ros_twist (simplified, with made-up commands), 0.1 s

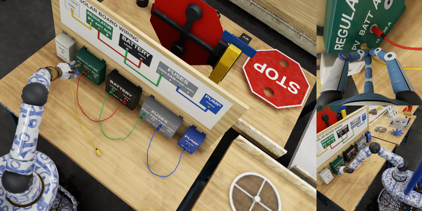R 678 269 84, 79 -3 -61, -61 1 -79, 6, tips 0 -11 145, 8 3 146, -12 4 147. Base. Camera -23 -411 1523, 49 12 -86, 55 -81 21

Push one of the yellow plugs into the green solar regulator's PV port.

twist: {linear: {x: 0.000, y: 0.000, z: 0.000}, angular: {x: 0.00, y: 0.00, z: 0.00}}
gripper: {position: 0.031}
thumb: {thumb_x: 0.000, thumb_y: -0.026, thumb_z: 0.000}
index: {index_x: 0.032, index_y: 0.020, index_z: 0.002}
middle: {middle_x: -0.033, middle_y: 0.023, middle_z: 0.003}
cmd_vel: {linear: {x: 0.000, y: 0.000}, angular: {z: 0.00}}
